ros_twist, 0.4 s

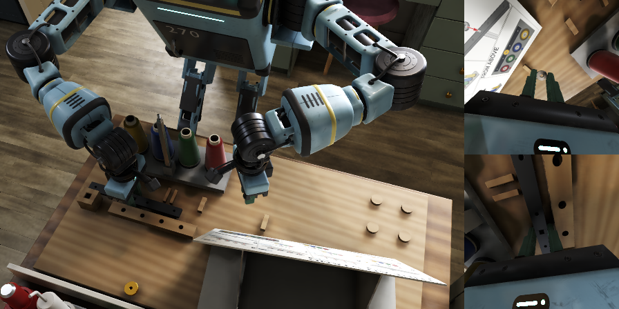R 542 -33 24, 0 0 -100, 100 -2 0, 24. L 500 247 120, 0 -2 -100, -85 -52 1, 20. Base. Camera 985 360 966, -56 -17 -81, -30 95 0

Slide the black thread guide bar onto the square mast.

right_twist: {linear: {x: -0.001, y: -0.001, z: 0.068}, angular: {x: 0.00, y: 0.00, z: 0.00}}
right_gripper: {position: 0.000}
left_twist: {linear: {x: 0.000, y: 0.000, z: 0.000}, angular: {x: 0.00, y: 0.00, z: 0.00}}
left_gripper: {position: 0.000}
cmd_vel: {linear: {x: 0.000, y: 0.000}, angular: {z: 0.000}}
